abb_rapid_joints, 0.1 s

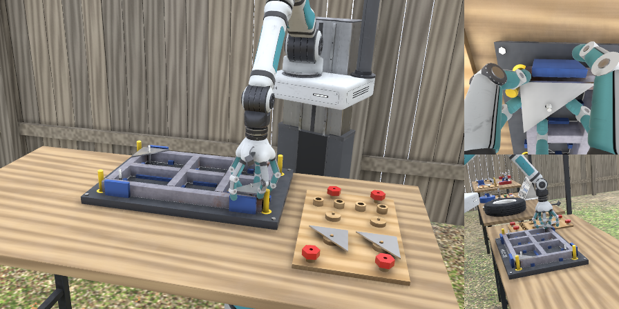R joints -16 44 99 0 35 136, 590 156 61, 2 0 -100, -49 -87 -1, 74, tips 0 -37 147, 70 -23 147, 27 36 147, -30 44 146, -35 -12 147. Torso joints 796. Base. Camera 1562 786 597, -76 -55 -35, -59 80 2
MoveAbsJ [-16.3,44.2,99.3,-0.1,35.3,135.9], vmax, fine, tool0;
g_MoveTo 73.9;
Set_thumb [0.0,-37.0,146.7];
Set_index [70.2,-23.1,146.8];
Set_middle [26.9,36.1,146.7];
Set_ring [-30.1,43.5,145.9];
Set_little [-34.6,-12.2,146.6];
Set_torso [796.4];
Set_base [0.0,0.0,0.0];

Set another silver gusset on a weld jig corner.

MoveAbsJ [-16.3,45.1,99.0,-0.1,34.7,136.0], vmax, fine, tool0;
g_MoveTo 59.5;
Set_thumb [0.0,-29.9,144.5];
Set_index [69.9,-22.9,146.8];
Set_middle [23.8,30.2,145.6];
Set_ring [-29.4,36.2,144.8];
Set_little [-27.6,-10.6,144.9];
Set_base [0.1,0.0,0.0];
